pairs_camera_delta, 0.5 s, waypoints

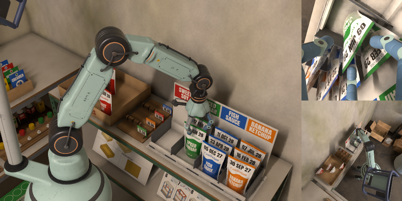R 183 106 1372, 1 75 66, 65 -51 57, 63, tips 0 -40 147, 34 20 147, -34 20 147. Base. Camera 1146, -1 -77 -64

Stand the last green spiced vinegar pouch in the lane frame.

position x=-114 y=-77 z=+63 rotation rx=-0.3 ry=-25.1 rz=-20.5 grip=+1 thumb thumb_x=+0 thumb_y=-1 thumb_z=+0 index index_x=+0 index_y=+0 index_z=+0 middle middle_x=+0 middle_y=+0 middle_z=+0 | base forward=+0 left=+0 turn_left=+0.0
